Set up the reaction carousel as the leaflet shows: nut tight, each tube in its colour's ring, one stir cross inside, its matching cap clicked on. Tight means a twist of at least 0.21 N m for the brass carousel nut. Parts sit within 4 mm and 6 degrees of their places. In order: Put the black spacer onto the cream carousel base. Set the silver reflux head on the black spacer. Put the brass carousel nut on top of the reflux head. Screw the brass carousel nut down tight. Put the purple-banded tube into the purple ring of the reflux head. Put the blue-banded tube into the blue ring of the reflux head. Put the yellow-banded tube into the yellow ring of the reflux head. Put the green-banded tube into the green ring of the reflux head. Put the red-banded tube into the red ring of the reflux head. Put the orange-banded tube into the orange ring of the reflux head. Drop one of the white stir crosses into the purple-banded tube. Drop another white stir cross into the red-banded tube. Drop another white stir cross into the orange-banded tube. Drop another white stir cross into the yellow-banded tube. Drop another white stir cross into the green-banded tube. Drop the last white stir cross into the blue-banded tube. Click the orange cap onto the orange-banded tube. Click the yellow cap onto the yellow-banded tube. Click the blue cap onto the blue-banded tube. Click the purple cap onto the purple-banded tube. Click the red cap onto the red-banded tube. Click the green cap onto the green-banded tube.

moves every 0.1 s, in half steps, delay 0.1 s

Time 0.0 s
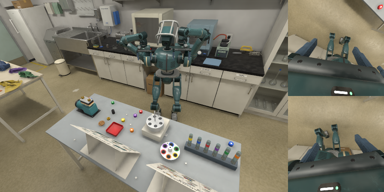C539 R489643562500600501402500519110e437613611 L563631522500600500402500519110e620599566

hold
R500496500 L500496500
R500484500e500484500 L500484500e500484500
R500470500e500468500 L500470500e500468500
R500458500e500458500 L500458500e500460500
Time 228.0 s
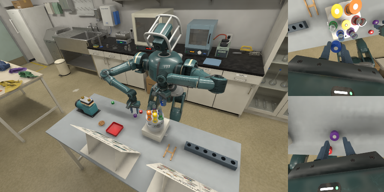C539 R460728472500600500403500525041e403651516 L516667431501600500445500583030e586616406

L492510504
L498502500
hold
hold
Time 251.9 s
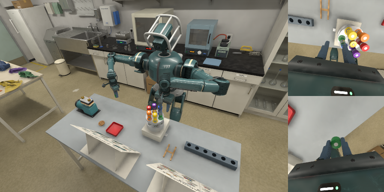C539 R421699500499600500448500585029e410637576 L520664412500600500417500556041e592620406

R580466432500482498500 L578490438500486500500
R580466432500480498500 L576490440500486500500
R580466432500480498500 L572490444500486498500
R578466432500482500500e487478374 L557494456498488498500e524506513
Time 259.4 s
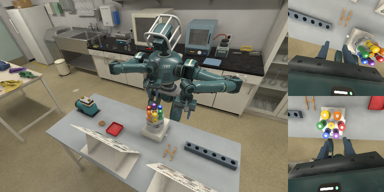C539 R502654435500600500403500525041e438614473 L544660392500600500409500542041e614624414

hold
hold
hold
hold
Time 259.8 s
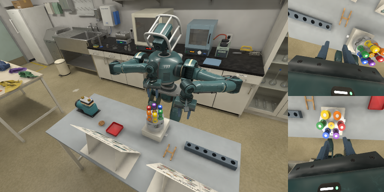C539 R502653435500600500403500525041e439614473 L544660392500600500409500542041e614624414

hold
hold
hold
hold
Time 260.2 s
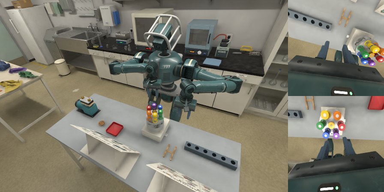C539 R502653435500600500403500525041e439614473 L544660392500600500409500542041e614624414

done
